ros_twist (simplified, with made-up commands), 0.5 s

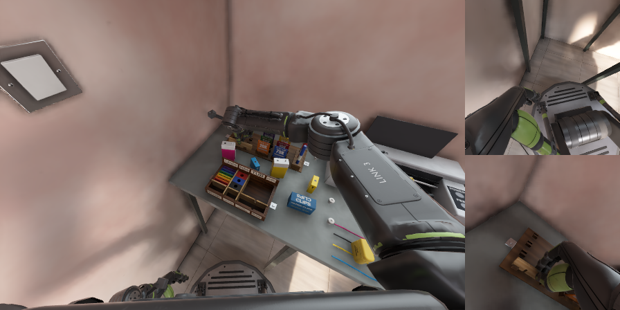R 642 -56 842, 0 1 -100, 86 -50 -1, 0, tips 15 42 124, 24 54 125, 6 54 125, -10 40 60, -21 40 54. L 110 187 555, -40 -54 -74, -85 -8 52, 96, tips 15 12 123, 21 -106 124, 4 -106 125, -13 -107 122, -28 -104 102. Base. Head -2 48. Camera 100 -2 1343, 67 -2 -74, -3 -100 0

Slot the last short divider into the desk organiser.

right_twist: {linear: {x: 0.000, y: -0.001, z: 0.041}, angular: {x: 0.00, y: 0.00, z: 0.01}}
right_gripper: {position: 0.000}
right_thumb: {thumb_x: 0.000, thumb_y: 0.000, thumb_z: 0.000}
right_index: {index_x: 0.000, index_y: 0.000, index_z: 0.000}
right_middle: {middle_x: 0.000, middle_y: 0.000, middle_z: 0.000}
right_ring: {ring_x: 0.000, ring_y: 0.003, ring_z: -0.005}
right_little: {little_x: -0.001, little_y: 0.003, little_z: -0.005}
left_twist: {linear: {x: 0.000, y: 0.000, z: 0.000}, angular: {x: 0.00, y: 0.00, z: 0.00}}
left_gripper: {position: 0.096}
left_thumb: {thumb_x: 0.000, thumb_y: 0.000, thumb_z: 0.000}
left_index: {index_x: 0.000, index_y: 0.000, index_z: 0.000}
left_middle: {middle_x: 0.000, middle_y: 0.000, middle_z: 0.000}
left_ring: {ring_x: 0.000, ring_y: 0.000, ring_z: 0.000}
left_little: {little_x: 0.000, little_y: 0.000, little_z: 0.000}
cmd_vel: {linear: {x: 0.000, y: 0.000}, angular: {z: 0.000}}
head: {pan: 0.00, tilt: 0.00}
